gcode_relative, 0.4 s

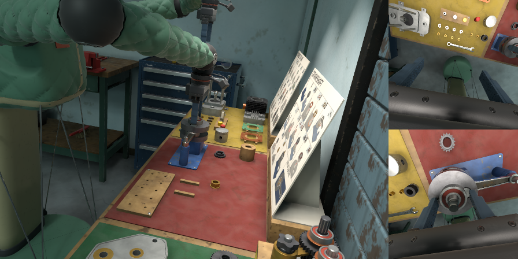R 678 -71 124, -1 -2 -100, -1 -100 2, 62. L 635 226 362, 0 0 -100, 0 -100 0, 110. Base. Camera 847 -1135 475, -15 93 -35, 97 20 11

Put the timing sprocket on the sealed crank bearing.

T1 G91 G1 X37.8 Y-4.2 Z19.1 A0.4 B0.0 C-5.0 S45.5
T2 G91 G1 X-0.5 Y0.1 Z0.2
